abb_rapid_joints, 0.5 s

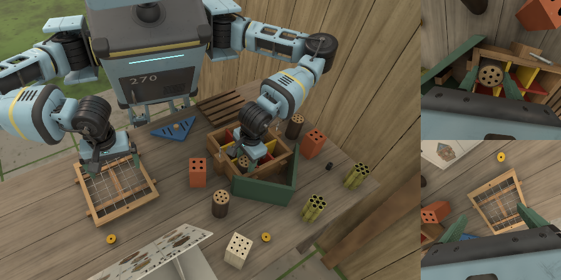R joints 130 45 -95 117 101 -90 72, 437 -182 1000, 0 0 -100, 0 -100 0, 110. L joints 124 47 -106 114 91 -79 -10, 458 212 906, 0 0 -100, -97 -24 0, 53. Torso joints 413. Base. Camera 916 -66 1651, -60 20 -77, 29 96 2
T_ROB_R: MoveAbsJ [129.7,44.6,-95.1,116.7,100.9,-89.8,71.6], vmax, fine, tool0;
T_ROB_R: g_MoveTo 110.0;
T_ROB_L: MoveAbsJ [124.2,47.0,-105.8,114.1,91.1,-78.8,-10.0], vmax, fine, tool0;
T_ROB_L: g_MoveTo 52.9;
Set_torso [413.1];
Set_base [0.0,0.0,0.0];

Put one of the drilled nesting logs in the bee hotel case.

T_ROB_L: MoveAbsJ [124.2,47.0,-105.8,114.3,90.7,-78.8,-10.1], vmax, fine, tool0;
T_ROB_L: g_MoveTo 64.8;
Set_base [0.1,0.0,0.0];
